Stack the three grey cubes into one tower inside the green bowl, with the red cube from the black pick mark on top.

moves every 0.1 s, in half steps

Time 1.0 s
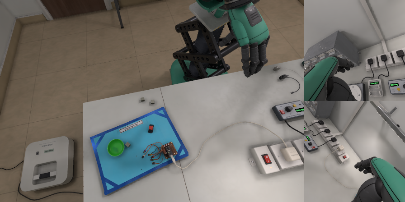C564 R555587327500600501556501417096t515488623i521606624m504606625r487607622l472604602e483549406 L662586330500600500443500582096t515512623i521394624m504394625r487393622l472396602e693564419

hold
B498497496
B493491485
B486482471
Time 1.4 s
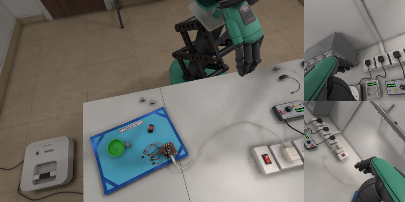C564 R549587328499600501554501416096t515488623i521606624m504606625r487607622l472604602e480549408 L657586328500600500446500584096t515512623i521394624m504394625r487393622l472396602e690564417

L488496501 B480475460
B476472454
B476471452
B478474456
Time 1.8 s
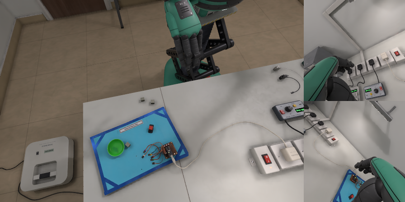C564 R515587336500600501542500409096t515488623i521606624m504606625r487607622l472604602e461548425 L621585322501600500458500591096t515512623i521394624m504394625r487393622l472396602e670564405

B483480466
B490487479
hold
hold
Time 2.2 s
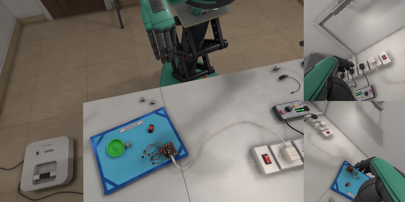C564 R504587341500600500537500407096t515488623i521606624m504606625r487607622l472604602e452549434 L609586321501600500462500593096t515512623i521394624m504394625r487393622l472396602e659564400

hold
hold
hold
hold
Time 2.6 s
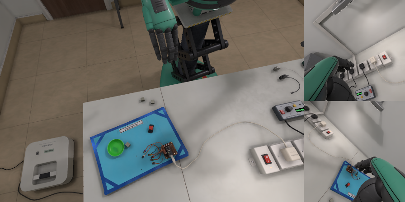C564 R504587341500600501537501407096t515488623i521606624m504606625r487607622l472604602e452549434 L610586321500600500462500593096t515512623i521394624m504394625r487393622l472396602e659564400

hold
hold
hold
hold
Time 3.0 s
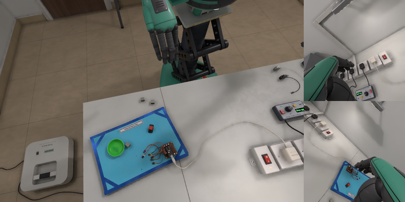C564 R505587341500600501537501407096t515488623i521606624m504606625r487607622l472604602e452549434 L610586320500600500462500593096t515512623i521394624m504394625r487393622l472396602e659564400

hold
Ri498500500m500487500r500495501
Ri496500500m500461491r500472499l501485506
Ri495500500m501444468r501440477l505454502
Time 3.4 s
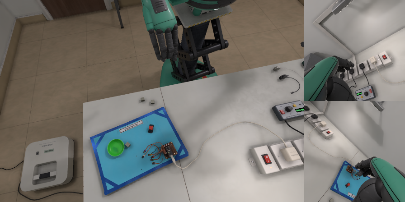C564 R505587341500600501537501407094t515488623i519606624m504588624r487596623l472601604e452549434 L610586320500600500462500593096t515512623i521394624m504394625r487393622l472396602e659564400

Rm502455454r502443452l507438477
Ri498500500m502479461r505469448l506455454
Rr502494470l504484459
Rr500500490l500499480
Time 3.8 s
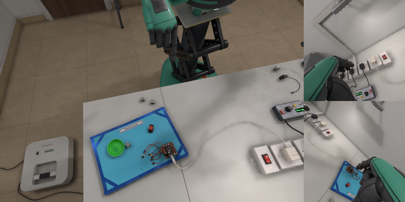C564 R505587341500600501537501407072t515488623i515605624m506544576r490540569l478538566e452549434 L610586320500600500462500593096t515512623i521394624m504394625r487393622l472396602e659564400

Rr500500498l501500497
R496504498500504500500t500504501i500496501r500500498l501500497
R485516491500512500500t500510502i500490502e496508498
R470532483500518500500t500512501i500489501e489520493
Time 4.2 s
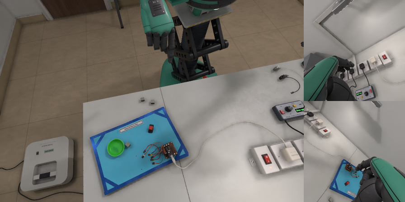C564 R503589340500600501533501406064t515492624i515600625m506544575r490540566l479539560e452549434 L610586320500600500462500593096t515512623i521394624m504394625r487393622l472396602e659564400

R458544474500520500500t500513500i500487500e485526491
R449556468500522500500t500510500i500489500e491514493
R441564463498522500500t500511500i500488500
R436568459498522502500t500512500i500488500
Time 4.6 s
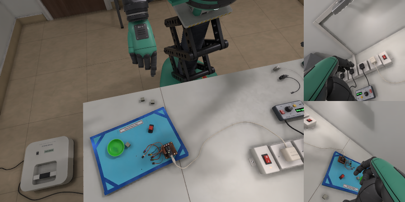C564 R491603332501600501515500401039t515509625i515582626m506544575r490540566l479539559e450552432 L610586320500600500462500593096t515512623i521394624m504394625r487393622l472396602e659564400

R434570460500522502500t500511500i500488500
R434572460500522500500t500510500i500488500
R432572458498522500500t500509500i500495500
R432572458498522502500t500501500
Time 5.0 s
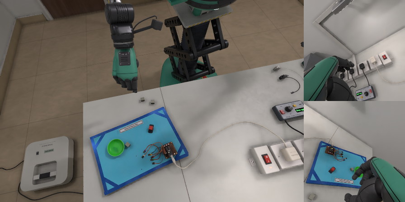C564 R478616324501600501501501400021t515521625i516570626m506544575r490540566l479539559e449551426 L610586320500600500462500593096t515512623i521394624m504394625r487393622l472396602e659564400

R434572460498522502500t501508498i501489497m500500498r500500499l500500499
R436570461498520502500t500503500i500497500m499500500r500500501l500501500e496506454
R438566461498522500500t500506499i500495499m500500499r499500500
R443560465498522500500t499498500i499504501m500500501r500500501l500500501
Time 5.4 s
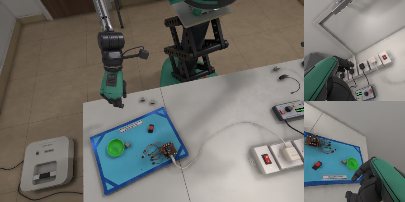C564 R463633314501600501483501402013t515526624i516565625m506544574r490540566l479540559e448553416 L610586320500600500462500593096t515512623i521394624m504394625r487393622l472396602e659564400

R453548472498522502500t499500500
R468534481498518502500
R485516491
R496502498500504500500
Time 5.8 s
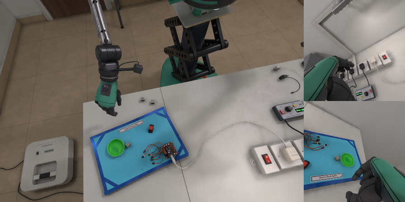C564 R457639310500600500473500404015t515526624i515568625m506544574r490540566l479539560e447557410 L610586320500600500462500593096t515512623i521394624m504394625r487393622l472396602e659564400

hold
R500498500
R500500498500494500500
R501504492500480500500t501506499i501495499m500500499r500500499l500500499
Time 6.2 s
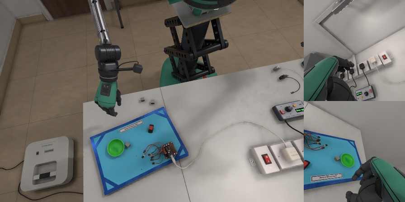C564 R457639310500600501476501403015t515526624i515568625m506544574r490540566l479539560e447557410 L610586320500600500462500593096t515512623i521394624m504394625r487393622l472396602e659564400

R503508486498470502500t501500500i500501500m499500500l501500500
R502510480498466502500t500506499i500495499m500500499l500500499
R502510476500466500500t501510498i501490498m500500497r500500497l500500497
R504514472500466500500t501514496i502486496l501500497
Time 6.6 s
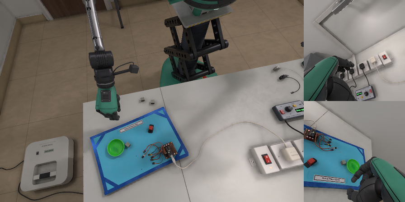C564 R458642305500600501502501400002t516535622i516559624m506544572r490540564l479539558e447560407 L610586320500600500462500593096t515512623i521394624m504394625r487393622l472396602e659564400

R503516468498466500500t500495501i499504501m500500502r500500501l500500501
R505518463498466500500m500500502l500500502
R504520459500466502500t499490503m500500502
R506522457500466502500l500500501
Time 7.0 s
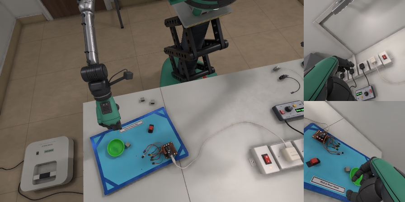C564 R460646297500600500528500404011t515528624i515565625m506544574r490540566l479539559e446569400 L610586320500600500462500593096t515512623i521394624m504394625r487393622l472396602e659564400

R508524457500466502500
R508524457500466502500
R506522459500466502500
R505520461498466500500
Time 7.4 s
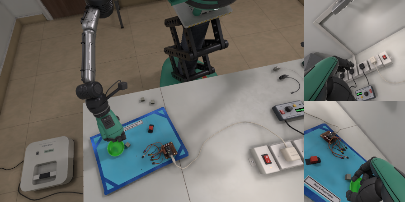C564 R461651289500600501549501413012t515527625i515566625m506543574r490540566l478539559e449580388 L610586320500600500462500593096t515512623i521394624m504394625r487393622l472396602e659564400

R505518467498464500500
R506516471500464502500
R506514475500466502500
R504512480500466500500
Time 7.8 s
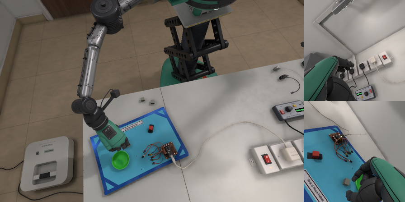C564 R463654281500600500573500431012t515527625i515566625m506543574r490540566l478539559e456588377 L610586320500600500462500593096t515512623i521394624m504394625r487393622l472396602e659564400

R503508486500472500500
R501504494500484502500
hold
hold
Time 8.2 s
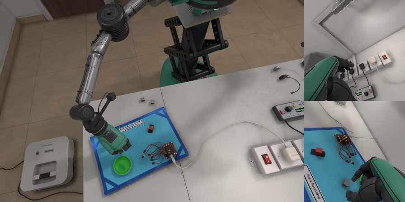C564 R463655280500600500580500440012t515527625i515566625m506543574r490540566l478539559e461592371 L610586320500600500462500593096t515512623i521394624m504394625r487393622l472396602e659564400

hold
hold
R514512497
R524526494
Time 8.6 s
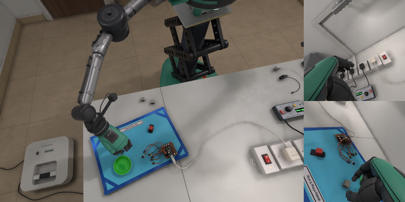C564 R464656280499600500580500439012t515527625i515566625m506543574r490540566l478539559e461592371 L610586320500600500462500593096t515512623i521394624m504394625r487393622l472396602e659564400

R520534494
R508538499
R502532500
R500522500500502498500
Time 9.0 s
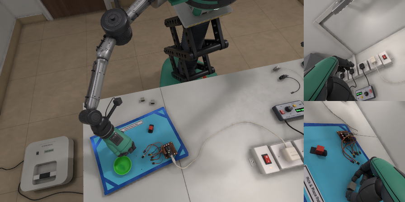C564 R467663279500600499579500439012t515527625i515565625m506543574r490540566l478539560e463595369 L610586321500600500462500593096t515512623i521394624m504394625r487393622l472396602e659564400

R500518502
hold
Ri500501501
hold
R500516502t501504500i500500501
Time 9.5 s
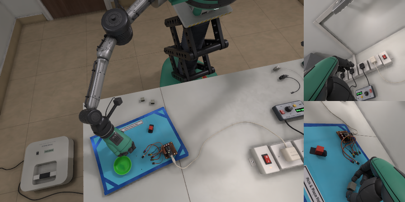C564 R467663279500600499579499438012t515527624i515565625m506543574r490540566l478539560e464595369 L610586321500600500462500593096t515512623i521394624m504394625r487393622l472396602e659564400

R502506504t500506500i500496500
R502496504
R502494504t500505500i501494500
Ri500497500
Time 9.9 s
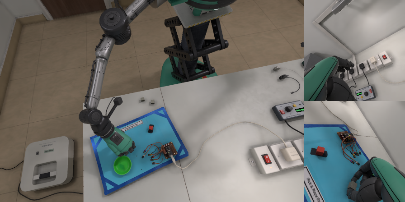C564 R467663279500600500579500439006t515532625i515562626m506543574r490540566l478539560e462594370 L610586320500600500462500593096t515512623i521394624m504394625r487393622l472396602e659564400

R500494502t501505498i501495498
Rt501511496i501490496m500500497r500500497l501500498
Rt501515495i502487495
R500496500m500500497r500500497l501500497
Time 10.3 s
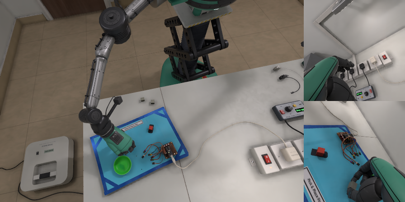C564 R467662280500600500579500439004t515533624i516561625m506544572r490540564l479539558e462594371 L610586320500600500462500593096t515512623i521394624m504394625r487393622l472396602e659564400

R496480498500506500500m500500497r500500497l501500497
R486462497500512500500m500500497
R461462493500514500500m500500497r500500497l500500498
R441474489500516500500t502513496m500500497r500500497l500500498
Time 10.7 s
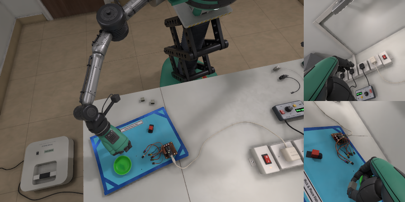C564 R465657279500600500576500434004t515533624i516560625m506544569r491540561l480539555e461592372 L610586320500600500462500593096t515512623i521394624m504394625r487393622l472396602e659564400

R439490487500516500500
R449504488500514502500m500500497r499501498l500501498
R471506494500508502500
Rm500500497r499501498
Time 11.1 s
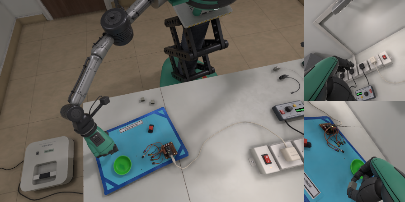C564 R453655276500600500568500426004t515533624i516560625m507544565r490541558l479540552e465593368 L610586320500600500462500593096t515512623i521394624m504394625r487393622l472396602e659564400

Rm500501498r500501499l500501499
hold
R502500498
R510502481r500502499l500501499
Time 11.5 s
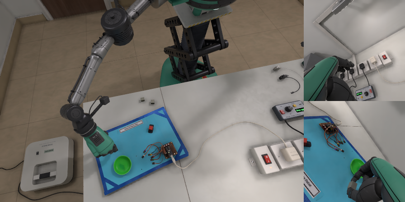C564 R452655276500600500568500426004t515533624i516560625m507545563r490541557l478541552e465593368 L610586320500600500462500593096t515512623i521394624m504394625r487393622l472396602e659564400

R521502466
R521502470e587498434
R513500487e561494459
Re523496486
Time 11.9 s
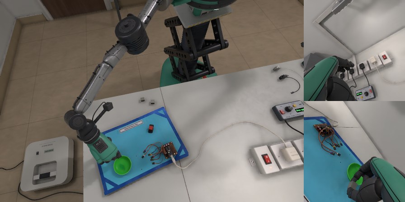C564 R456656271500600500568500426005t515533624i516560625m507545563r490543556l478542551e479593357 L610586320500600500462500593096t515512623i521394624m504394625r487393622l472396602e659564400

hold
hold
hold
hold
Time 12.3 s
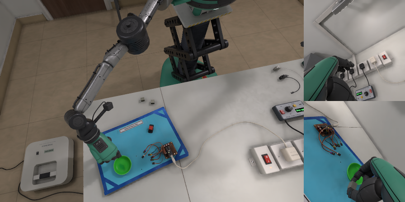C564 R456655271500600500568500426005t515533624i516560625m507545563r490543556l478542551e479593356 L610586320500600500462500593096t515512623i521394624m504394625r487393622l472396602e659564400

R499500494500510500500e452504530
R503498492500520500500e424504553
R505498493500524498500
R511494487498526498500
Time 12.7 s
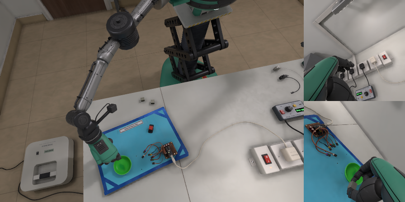C564 R457656270500600501558501419005t515533624i516560625m507545563r490543556l478542551e469594364 L610586320500600500462500593096t515512623i521394624m504394625r487393622l472396602e659564400

R515498483498530500500
R516498478498532500500
R516498477498532498500
R514498477498534498500
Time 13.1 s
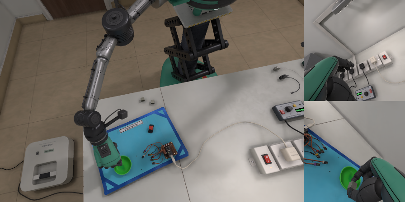C564 R459655266500600500541500409005t515533624i516560625m507545563r490543556l478542551e466593367 L610586320500600500462500593096t515512623i521394624m504394625r487393622l472396602e659564400

R516500477498534500500
R516498478500532500500
R514498481500532500500
R511498485500532500500
